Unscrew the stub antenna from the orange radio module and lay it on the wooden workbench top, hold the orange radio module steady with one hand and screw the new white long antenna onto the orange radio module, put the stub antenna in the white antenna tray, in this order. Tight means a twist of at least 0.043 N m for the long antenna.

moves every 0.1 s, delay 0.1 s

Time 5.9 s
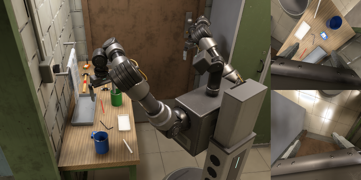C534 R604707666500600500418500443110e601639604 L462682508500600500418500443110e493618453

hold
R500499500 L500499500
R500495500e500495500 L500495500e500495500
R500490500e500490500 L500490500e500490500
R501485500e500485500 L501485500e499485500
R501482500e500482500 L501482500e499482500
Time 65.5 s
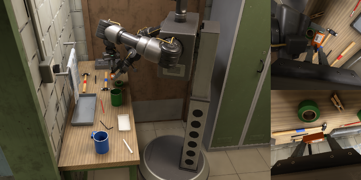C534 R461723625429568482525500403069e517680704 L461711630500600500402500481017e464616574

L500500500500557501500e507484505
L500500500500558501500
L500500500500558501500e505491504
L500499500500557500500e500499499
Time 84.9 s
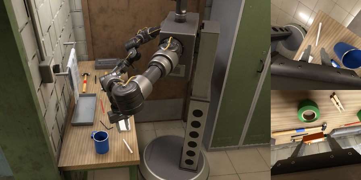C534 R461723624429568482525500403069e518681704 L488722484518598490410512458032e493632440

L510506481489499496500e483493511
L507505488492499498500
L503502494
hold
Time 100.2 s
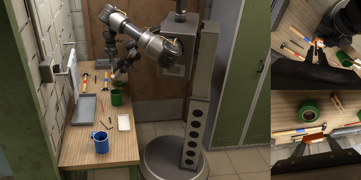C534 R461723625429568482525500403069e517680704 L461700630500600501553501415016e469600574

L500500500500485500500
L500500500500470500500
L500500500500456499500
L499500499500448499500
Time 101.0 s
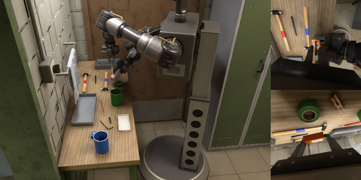C534 R461723625429568482525500403069e517680704 L461700630501600501600500493016e465607572

L500500499500444500500e497506498
L500500499500443499500
L500500500500443499500e501500502
L500500500500443499500e500501501
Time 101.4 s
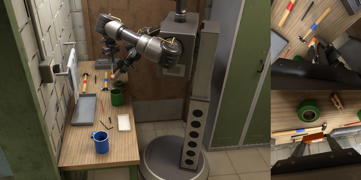C534 R461723625429568482525500403069e517680704 L461700630500600501575499566016e464611572

L500500500499443500500e501498500
L501500500500443500500e501499501
L500500500500443500500e501499501
L500499500500443499500e500498499
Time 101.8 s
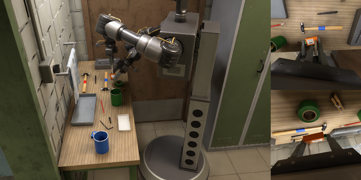C534 R461723625429568482525500403069e517680704 L461700630500600501508499600016e464611572

L500500500500443499500
L500500499500443499500e500499500
L501500499500443499500
L500499500499443500500e501498500
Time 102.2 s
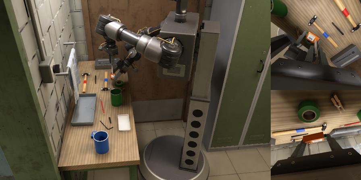C534 R461723625429568482525500403069e517680704 L461700630500600501428500569016e463611571

L501500500499443499500e502498502
L500500500500444500500e501498501
L500500500500443500500e500499499
L500500500500444499500e499502499
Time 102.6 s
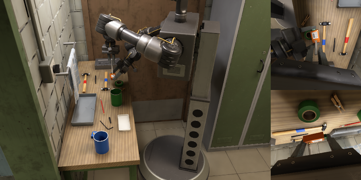C534 R461723625429568482525500403069e517680704 L461700630500600500400500508016e464611572

L500500499500450499500e500500500
L500500499500458500500e500499500
L500500500500475500500
L501499500500490500500
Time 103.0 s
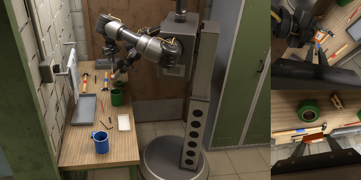C534 R461723625429568482525500403069e517680704 L461700630500600500418500442016e464611572

hold
L500500500500500500483
L500500500
hold
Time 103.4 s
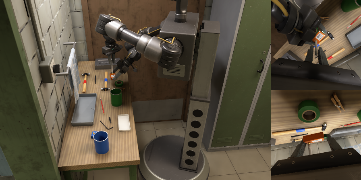C534 R461723625429568482525500403069e517680704 L461700630500600500424500435016e464611572

hold
hold
hold
L500500500500503500500
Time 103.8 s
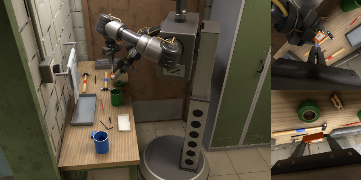C534 R461723625429568482525500403069e517680704 L461700630500600500424500435006e464611572

L500500500500515500500
L500500500500530500500
L501499500501544500500
L501499500501552500500e506485503
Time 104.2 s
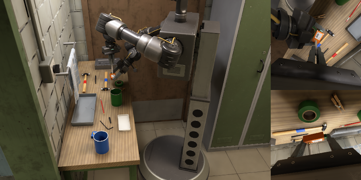C534 R461723625429568482525500403069e517680704 L461700630500600500409500458006e464610572

L501499500500556500500
L501499500500556500500
L501499501500557500500
L500499501500557500500
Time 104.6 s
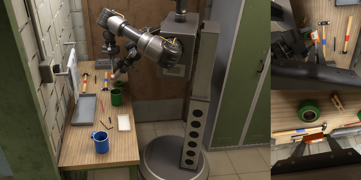C534 R461723625429568482525500403069e517680704 L461700630500600500405500532006e467604573

L500500500501558500500e504492501
L500499500501556500500e500498499
L500499500501557500500
L500499500500557500500e499500499
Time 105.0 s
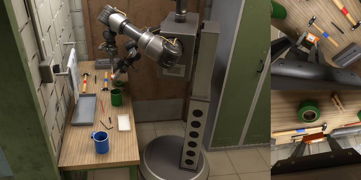C534 R461723625429568482525500403069e517680704 L461700630499600500455500589006e469601574

L501499500500558500500e498502498
L501499500500558500500
L500500500501557499500e499500499
L500499500500557500500e497502497
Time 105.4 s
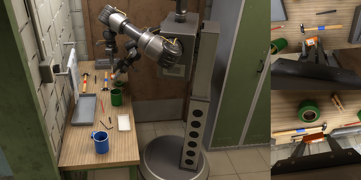C534 R461723625429568482525500403069e517680704 L461700630500600500542500591006e469601574

L500499500500556500500
L500499500500557500500e500500500
L501499501501557500500e498502498
L501499500501557500500
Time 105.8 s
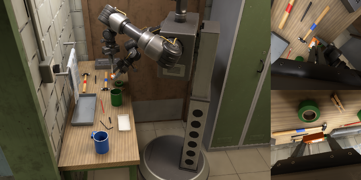C534 R461723625429568482525500403069e517680704 L461700630500600500590500544006e469601575

L500499500501556500500e499499499
L500499500500557500500e498502499
L501499501500557500500e498502499
L500500501500555499500e499500498
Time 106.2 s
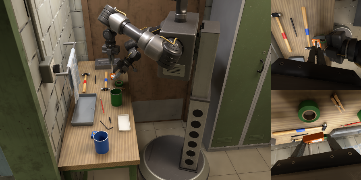C534 R461723625429568482525500403069e517680704 L461700630499600500595501468006e469601574

L500500501501551499500e499500498
L501499500501542500500e498501498
L501499500501526500500
L501499500
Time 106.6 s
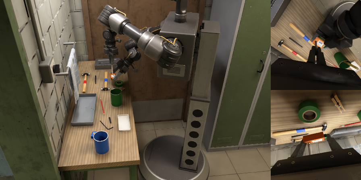C534 R461723625429568482525500403069e517680704 L461700630499600500554501416006e469601574

hold
hold
L500499500500500499514
L501499500500500499510
hold
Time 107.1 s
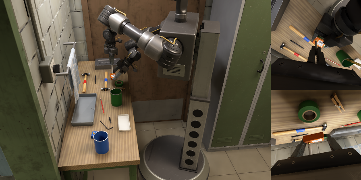C534 R461723625429568482525500403069e517680704 L461700630500600500553500415009e469601574

L500500500
L500500500501492500500
L500500500500477500500
L500500499500462500500
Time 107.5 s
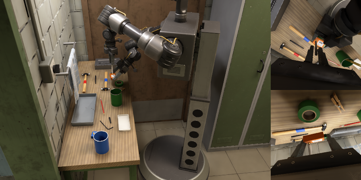C534 R461723625429568482525500403069e517680704 L461700630500600500556500417016e468602574

L500500499500451499500
L499500499500445499500
L500500500500444499500
L500500500500444500500
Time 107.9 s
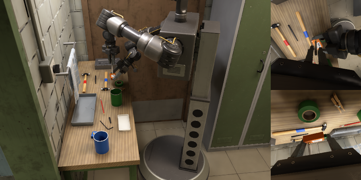C534 R461723625429568482525500403069e517680704 L461700630501600501594500465016e466606572

L500500500500443500500
L500500500499443500500e498507499
L500500500499442499500e500503501
L500500500499444500500e502497501
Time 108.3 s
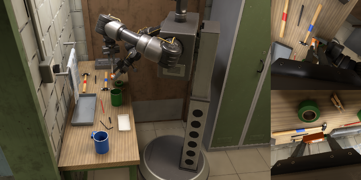C534 R461723625429568482525500403069e517680704 L461700630500600501587499549016e464611572

L501500500500443500500e500500500
L501500499500443500500e499500498
L500500499500442499500e500498499
L500500499500443499500
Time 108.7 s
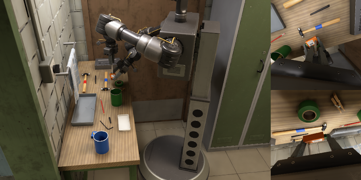C534 R461723625429568482525500403069e517680704 L461700630500600501536499593016e464611572

L500499501500444500500e501499501
L500500500500443500500e500501500
L500499500500443499500e501498501
L501500500500443499500e500500500
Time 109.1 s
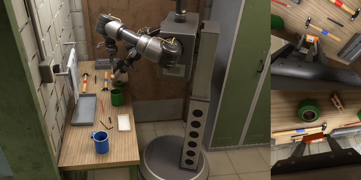C534 R461723625429568482525500403069e517680704 L461700630500600501460499591016e464611572

L500500500500443499500e501499502
L500500500500443500500e501498501
L500500500500443499500
L501499500500443499500e500500500
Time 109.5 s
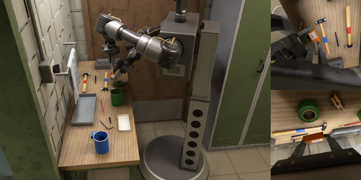C534 R461723625429568482525500403069e517680704 L461700630500600501404500527016e464611572

L500500499500443499500e500501501
L500499499500446500500e501496500
L501500500500453500500
L500500500500466500500
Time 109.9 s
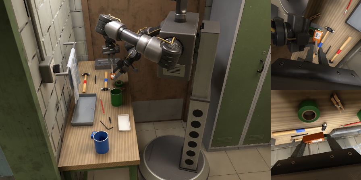C534 R461723625429568482525500403069e517680704 L461700630500600501408500461016e464611572

L500500500500482499500
hold
hold
L500500499500501500483
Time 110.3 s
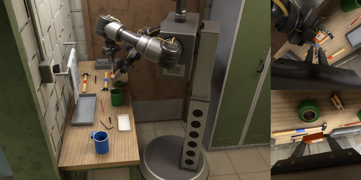C534 R461723625429568482525500403069e517680704 L461700630500600501424501435016e463613572

hold
L500500500
hold
L501500500500508500500
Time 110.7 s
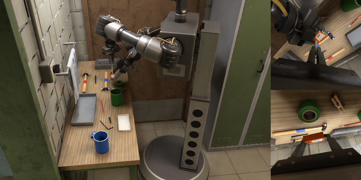C534 R461723625429568482525500403069e517680704 L461700630500600500424500435006e463613572

L501500500500523500500e503491501
L501499500500538500500
L501499500500549500500
L501500500500554500500
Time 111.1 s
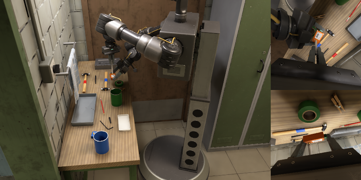C534 R461723625429568482525500403069e517680704 L461700630500600500406500466006e465609572

L500500500501557500500e506485502
L500500500501557500500
L501499500500556500500
L501499500500557500500
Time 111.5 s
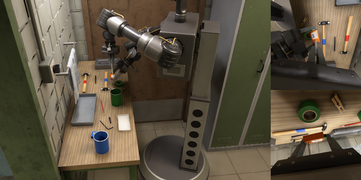C534 R461723625429568482525501403069e517680704 L461700630500600500409500542006e468603574

L501499501501557500500e503493501
L500499500501557500500e500498499
L500500500501557500500e498501498
L500500500500557500500e499500498
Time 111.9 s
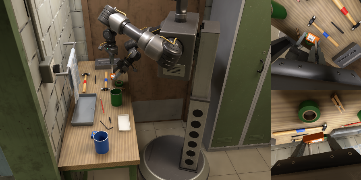C534 R461723625429568482525500403069e517680704 L461700630500600500465500594006e469601574

L500499500500557500500e499500499
L501499500500557500500
L501499501500556500500e500499499
L500499500500557500500e498502498
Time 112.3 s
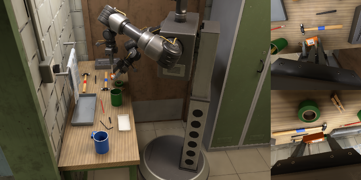C534 R461723625429568482525500403069e517680704 L461700630500600500532500595006e469601574

L500500500501557499500
L500500500501557499500e499499498
L500499500500557500500e498503499
L501499501500557500500
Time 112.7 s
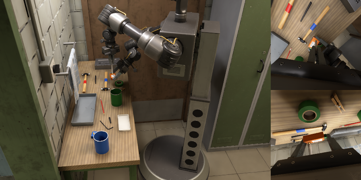C534 R461723625429569482525500403069e517680704 L461700630500600500590500545006e469601574

L501499501501556500500e499500499
L501500500501557500500e498501498
L501500500501558500500e498501498
L500500500501554500500e499501499
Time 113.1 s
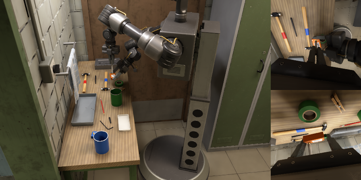C534 R461723625429568482525500403069e517680704 L461700630500600500591500460006e469601574

L500499501500547500500
L501499501500534499500e499501499
L501499501501517499500
L501500500501505499500
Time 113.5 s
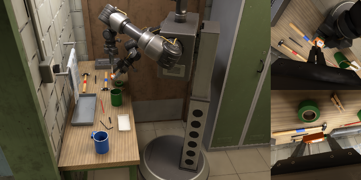C534 R461723625429568482524500403069e517680704 L461700630500600500555500416006e469601575

hold
hold
L501499501501500499515
L501499501501500499510
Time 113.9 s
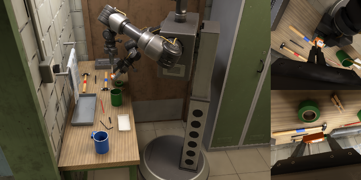C534 R461723625429568482525500403069e517680704 L461700630500600500553500415006e469601574

hold
hold
L500500499500497500500
L500500499500485500500
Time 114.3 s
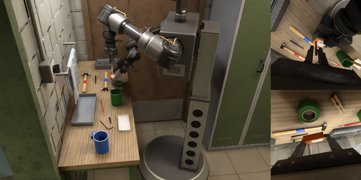C534 R461723625429568482525500403069e517680704 L461700630500600501553500415016e469601574

L500500500500469500500
L500500500500455499500
L500500500500448499500
L499500499500444500500
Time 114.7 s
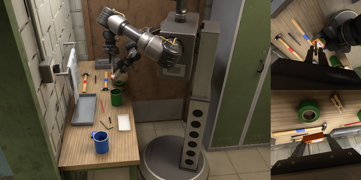C534 R461723625429568482525500403069e517680704 L461700630501600501585500447016e466605573

L500500500499443500500
L501500500499443499500
L500500500500444499500e496511499
L500500499500444500500e498503498
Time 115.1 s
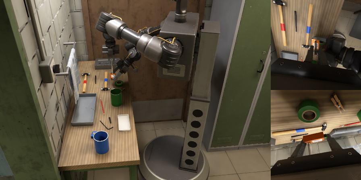C534 R461723625429568482525500403069e517680704 L461700631501600500597499522016e464611572

L500500499500443500500e500500500
L501500500500443500500e500501500
L501500501500443500500e500501500
L500500500500443499500e499502500
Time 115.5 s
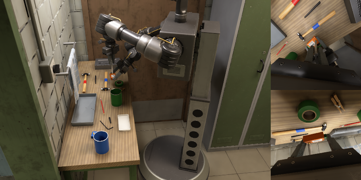C534 R461723625429568482525500403069e517680704 L461700630500600501561499579016e464611572

L500500500500443499500e500499500
L500500499500443499500e500500500
L500499499499443500500e501499501
L500499500500443500500e501499501
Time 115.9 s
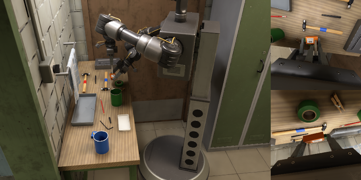C534 R461723625429568482525500403069e517680704 L461700630500600501488499599016e464611572

L500500500500443500500e500501501
L501501500500443499500e500501500
L500500500500443499500e500500500
L500499500500442499500e501498501
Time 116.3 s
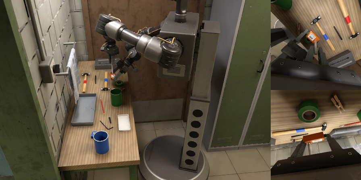C534 R461723625429568482525500403069e517680704 L461700630500600501416500554016e464611572

L500499500500443499500e500500500
L501500500500443499500e500500500
L500500499500444500500e500500500
L500500499500449500500e500499500
